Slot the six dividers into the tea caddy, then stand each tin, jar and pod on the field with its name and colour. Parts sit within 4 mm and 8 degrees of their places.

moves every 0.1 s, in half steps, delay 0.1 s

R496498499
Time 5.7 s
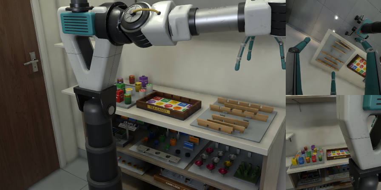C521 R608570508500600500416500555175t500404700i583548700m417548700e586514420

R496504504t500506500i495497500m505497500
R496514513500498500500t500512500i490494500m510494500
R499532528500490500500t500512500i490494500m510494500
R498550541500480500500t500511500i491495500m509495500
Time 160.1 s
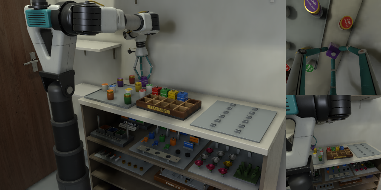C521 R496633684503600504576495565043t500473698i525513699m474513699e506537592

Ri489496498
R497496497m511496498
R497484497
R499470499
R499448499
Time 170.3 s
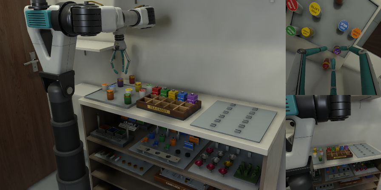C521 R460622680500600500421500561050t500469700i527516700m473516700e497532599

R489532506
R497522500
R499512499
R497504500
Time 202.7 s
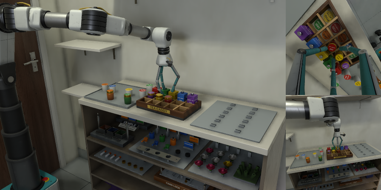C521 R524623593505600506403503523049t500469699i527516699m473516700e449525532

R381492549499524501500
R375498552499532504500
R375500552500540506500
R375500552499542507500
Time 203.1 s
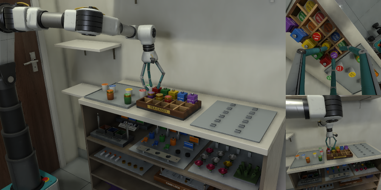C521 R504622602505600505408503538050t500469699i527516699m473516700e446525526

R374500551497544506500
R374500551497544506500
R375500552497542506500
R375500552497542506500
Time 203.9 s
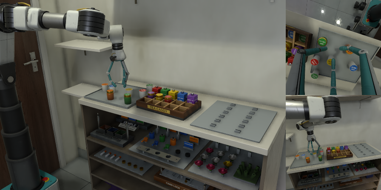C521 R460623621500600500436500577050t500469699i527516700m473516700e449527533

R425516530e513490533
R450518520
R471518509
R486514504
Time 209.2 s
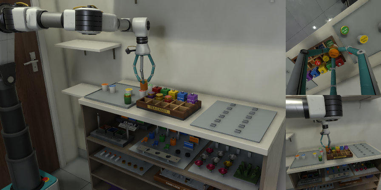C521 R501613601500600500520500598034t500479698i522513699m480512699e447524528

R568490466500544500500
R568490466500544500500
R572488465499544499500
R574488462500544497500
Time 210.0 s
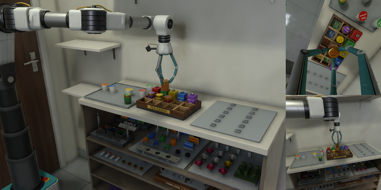C521 R530610587500600500566500575034t500479698i522513699m480513699e451525540

R554502473e520490577
R530506481
R515502489500500497500
R503502494
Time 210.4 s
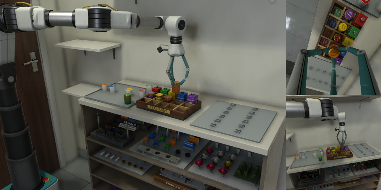C521 R540611583500600500568500573034t500479698i522513699m480513699e454524549

R497502497
hold
hold
hold
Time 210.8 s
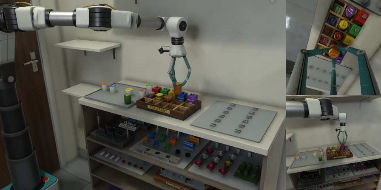C521 R541613582500600500568500573034t500479698i522513699m480513699e454524549

hold
R493508496
R490524493
R488546495
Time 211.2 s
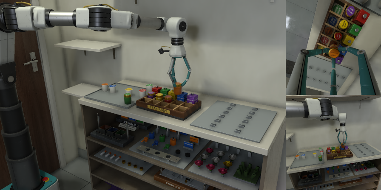C521 R541614582500600500568500573034t500479698i522513699m480513699e454525549

R490564496501500501500
R493568499
R493562499t500512497i480491494m520490493
R493548499
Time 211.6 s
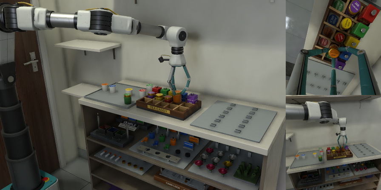C521 R540627582499600500568500573034t500479698i522513699m480513699e454529553

R491536498
R491524498i479490493
R493514499
hold
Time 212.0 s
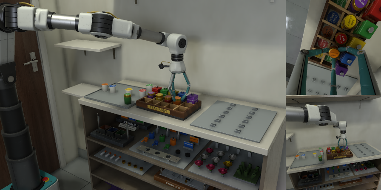C521 R540633582500600501568500573034t500479699i521513699m480512699e454532555

R492498500
hold
hold
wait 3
R489492498
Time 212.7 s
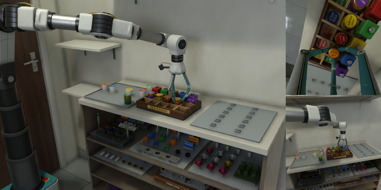C521 R540633582500600500568500573034t500479699i521513699m480512699e454532556

hold
hold
hold
hold
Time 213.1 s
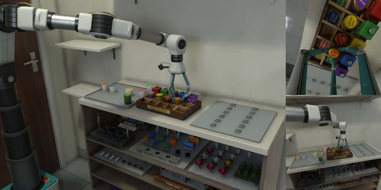C521 R540633582500600500568500573034t500479699i521513699m480512699e454532554

Rt500507498i488494496m512495496
Rt500501500i498499500m502499500
Rt500499500i501500500m499500500
Rt500498500i501501500m499500500
Rt500498500i501501500m499501500
Rt500498500i502501500m498501500
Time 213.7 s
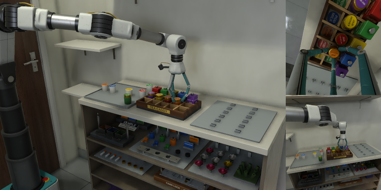C521 R540633582500600500568500573038t500476699i523514699m478513700e454532554

Rt500498500i502501500m498502500
Rt500497500m498501500
Rt500497500m498501500
Rt500497501i500499500m499500500
R493490499m499500500
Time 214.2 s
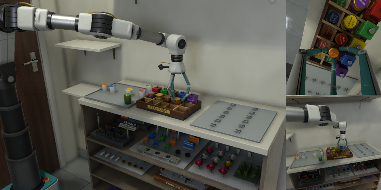C521 R540633582500600501568500573045t500472699i525515700m475515700e454532554

R493478499
R489460501
R483444504
R468438512t500498500i502501500m498501500
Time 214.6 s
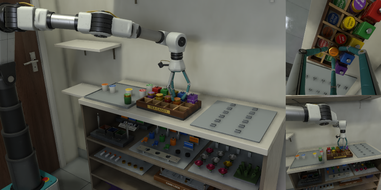C521 R539628582500600500568500573046t500471700i525515700m475515700e454530551

R439446526e493468445
R410460540e483476429
R387476552e482484430
R377484557
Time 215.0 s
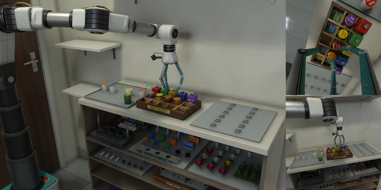C521 R527620588501600500568499573049t500469700i527516700m473516700e451525537

R374488559
R375488562
R376488561
R376490561
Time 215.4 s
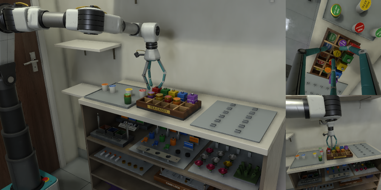C521 R505619599501600500568499573050t500469700i527516700m473516700e447524529

R374490559
R374490559
R377488559
R377488559
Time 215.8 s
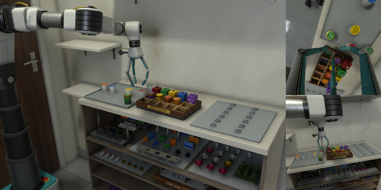C521 R483617610501600500568499573050t500469700i527516700m473516700e447524527

R376488561
R380490559
R390490554e515498532
R406492545e513494530
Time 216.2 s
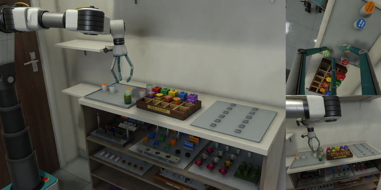C521 R462616621500600500568500573050t500469700i527516700m473516700e449525532

R428492532
R447494523
R467496513
R479496508
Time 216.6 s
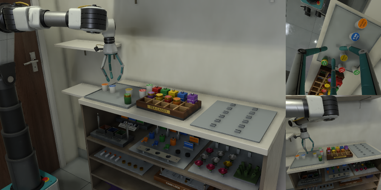C521 R452615626500600500568500573050t500469700i527516700m473516700e450524536

hold
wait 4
R497498500
R500500500
hold
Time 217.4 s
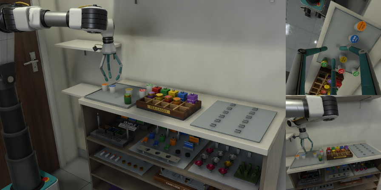C521 R451615627500600500568500573050t500469700i527516700m473516700e450524536

R500500500
hold
hold
hold
B499497500
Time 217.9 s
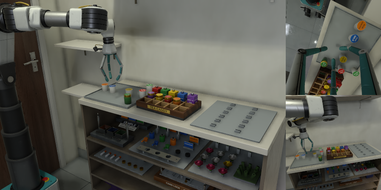C521 R452615627500600500568500573050t500469700i527516700m473516700e450524537

B497486500
B495472500
B493460500
B492453500
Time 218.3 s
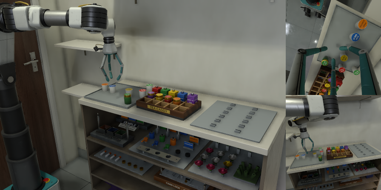C521 R456615622500600500568500573050t500469700i527516700m473516700e458524528

B492453500
B492460500
B494473500
B497488500
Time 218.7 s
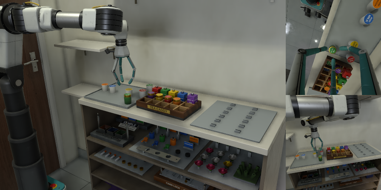C521 R474617606499600501568500573050t500469700i527516700m473516700e471524516

hold
hold
hold
hold
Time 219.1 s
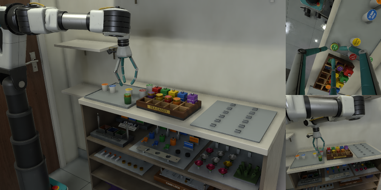C521 R472615607500600500568500573050t500469700i527516700m473516700e471524518

hold
hold
hold
hold
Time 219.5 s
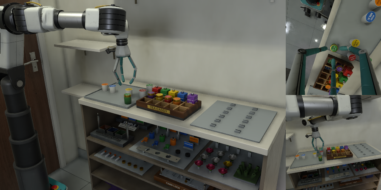C521 R473615607500600500568500573050t500469700i527516700m473516700e471524516

hold
hold
R496510502 B500500500
R496526502
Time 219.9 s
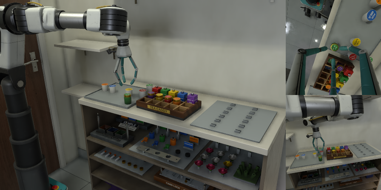C521 R473616606500600501568500573050t500469700i527516700m473516700e472524516

R497542500
R497550500499500499500
R496546502
R496536502
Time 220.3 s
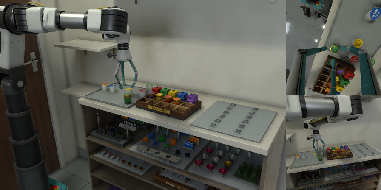C521 R473623606500600500568500573050t500469700i527516700m473516700e472526519

R497522500
R497512497
R496506499
hold
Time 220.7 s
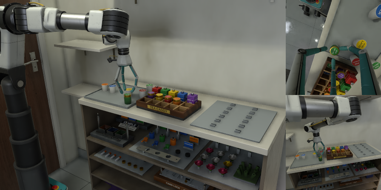C521 R473628607500600500568500573050t500469700i527516700m473516700e473527519

hold
hold
hold
R503502503
R506510505
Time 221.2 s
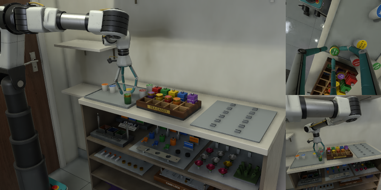C521 R473628607500600500568500573050t500469700i527516700m473516700e473527520

R506518508
R503524505
R500522503
R497518500t500504500i497499500m503498500
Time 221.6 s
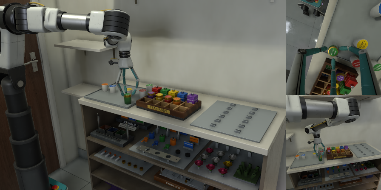C521 R474632608500600500568500573050t500469700i527516700m473516700e473528522

R499510499t500506500i496497500m505497500
R497504500t500506500i496497500
R497500500t500506500i496497500m505497500
Rt500501500i495498500m504497500
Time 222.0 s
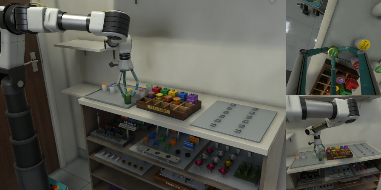C521 R475634608500600500568500573038t500475700i523513700m478513700e473529522

Rt500504499i496498499m504497499
Rt500509497i489494496m511493496
Rt500515495i483490494m518490493
R496496499t500516495i481489493m519489493
R496484499
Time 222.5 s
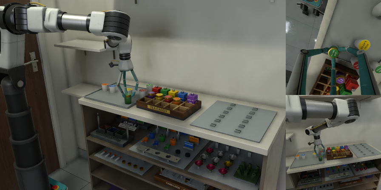C521 R474634608500600500568500573034t500478699i521512699m480513699e473529522

R497468500t500514496
R499448499
R503432497
R521432489
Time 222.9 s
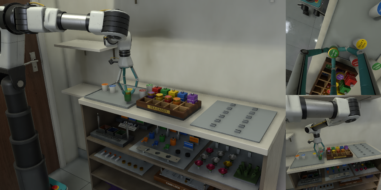C521 R475627608500600500568500573034t500478699i521512699m480512699e473527520

R543438479
R574454465
R595464456
R611474451
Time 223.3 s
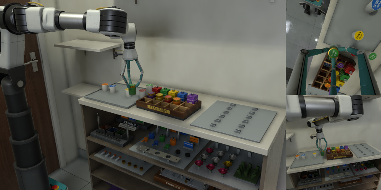C521 R486618603500600500568500573034t500478699i521512699m480512699e471525514

R613478448
R615480447
R615480447
R615478447e501492499
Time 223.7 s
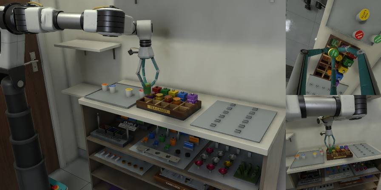C521 R507615593499600500568500573034t500478699i521512699m480512699e470524511

R615478447e505492507
R613478448e508492515
R613480448
R612478450
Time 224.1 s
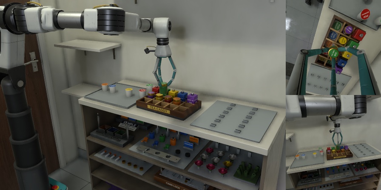C521 R528612584499600500568500573034t500478699i521512699m480512699e470523513

R608480451
R595486456
R577492464
R554500476
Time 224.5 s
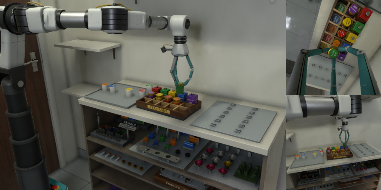C521 R547610576499600500568501573034t500478699i521512699m480512699e473523520

R532504483
R515506489
R505504494
R499502499
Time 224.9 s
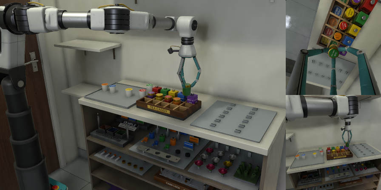C521 R552612573500600500568500573034t500478699i521512699m480512699e474524524

hold
Rt500513496m518488493
hold
hold
hold
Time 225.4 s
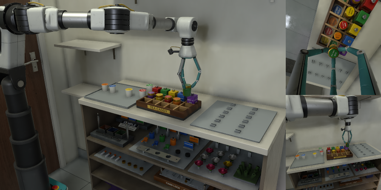C521 R552612574500600500568500573034t500477699i521512699m480512699e474524524

hold
R494494497
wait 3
R494508500
R494524500
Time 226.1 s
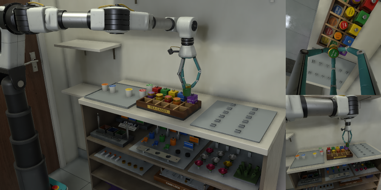C521 R552612573500600500568500573034t500477699i521512699m480512699e474524523

R496550499
R496568499503500500500e507514528
R496570499e507518531
R496562499501500499500
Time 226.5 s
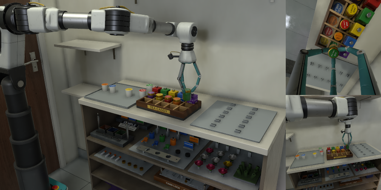C521 R552622574500600500568500573034t500477699i521512699m480512699e474526526

R493550499
R494540500i482488494m519488493
R496526499
R496516499
